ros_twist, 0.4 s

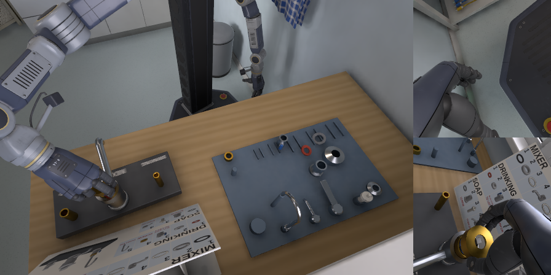R 423 -617 978, 0 0 -100, 85 52 0, 46, tips 15 15 124, 24 75 125, 6 75 125, -10 43 56, -22 42 51. L 82 239 436, -49 0 -87, -87 0 49, 96, tips 15 12 123, 21 -106 124, 4 -106 125, -13 -107 122, -28 -104 102. Base. Camera 718 -515 1505, -41 29 -86, 58 82 0

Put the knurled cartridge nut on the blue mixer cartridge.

right_twist: {linear: {x: 0.002, y: 0.004, z: -0.031}, angular: {x: 0.00, y: 0.00, z: 0.00}}
right_gripper: {position: 0.031}
right_thumb: {thumb_x: 0.000, thumb_y: 0.000, thumb_z: 0.000}
right_index: {index_x: 0.000, index_y: 0.000, index_z: 0.000}
right_middle: {middle_x: 0.000, middle_y: 0.000, middle_z: 0.000}
right_ring: {ring_x: 0.000, ring_y: 0.000, ring_z: 0.000}
right_little: {little_x: 0.000, little_y: 0.000, little_z: 0.000}
left_twist: {linear: {x: 0.000, y: 0.000, z: 0.000}, angular: {x: 0.00, y: 0.00, z: 0.00}}
left_gripper: {position: 0.096}
left_thumb: {thumb_x: 0.000, thumb_y: 0.000, thumb_z: 0.000}
left_index: {index_x: 0.000, index_y: 0.000, index_z: 0.000}
left_middle: {middle_x: 0.000, middle_y: 0.000, middle_z: 0.000}
left_ring: {ring_x: 0.000, ring_y: 0.000, ring_z: 0.000}
left_little: {little_x: 0.000, little_y: 0.000, little_z: 0.000}
cmd_vel: {linear: {x: 0.000, y: 0.000}, angular: {z: 0.000}}
